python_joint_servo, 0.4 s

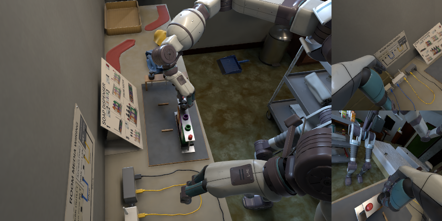R joints 107 43 -98 97 123 -74 -88, 611 -112 189, -1 1 -100, -68 73 1, 13, tips 22 41 153, 33 74 154, 8 74 154. L joints 71 74 -14 124 77 -98 37, 566 415 513, 0 0 -100, -100 0 0, 119, tips 21 13 152, 30 -130 154, 6 -130 154. Torso joints 489. Base. Camera 685 579 1054, 1 -59 -81, -100 -2 0
right.servo_j([1.865, 0.759, -1.717, 1.696, 2.150, -1.293, -1.531])
right.gripper.move(0.013)
right.move_thumb(0.022, 0.041, 0.153)
right.move_index(0.033, 0.074, 0.154)
right.move_middle(0.008, 0.074, 0.154)
left.servo_j([1.231, 1.296, -0.237, 2.167, 1.336, -1.702, 0.642])
left.gripper.move(0.119)
left.move_thumb(0.021, 0.013, 0.152)
left.move_index(0.030, -0.130, 0.154)
left.move_middle(0.006, -0.130, 0.154)
torso.move(0.489)
base.move(0.000, 0.000, 0.000)

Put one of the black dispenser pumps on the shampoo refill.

right.servo_j([1.909, 0.904, -1.792, 1.881, 1.990, -0.873, -0.932])
right.gripper.move(0.000)
right.move_thumb(0.022, 0.051, 0.150)
right.move_index(0.033, 0.070, 0.153)
right.move_middle(0.009, 0.068, 0.152)
left.servo_j([1.235, 1.294, -0.238, 2.165, 1.335, -1.705, 0.641])
